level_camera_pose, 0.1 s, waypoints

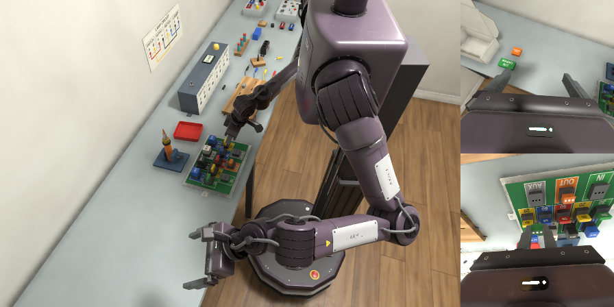R -28 950 862, -29 95 12, -35 1 -94, 23. L -111 729 273, -75 66 2, 3 -1 100, 110. Base. Camera 1051, -2 77 64, 100 3 0
R493738465471595512465501406023 L472682318425566502503499600110 B500500500

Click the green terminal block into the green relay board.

R490739441472595512460500408012
